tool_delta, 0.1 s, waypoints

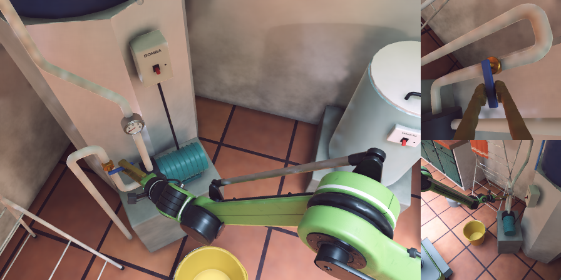R -301 975 508, -69 39 61, -19 -91 36, 13. Camera 1676, -3 85 53, 100 3 0

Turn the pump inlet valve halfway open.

R502507498504495489487
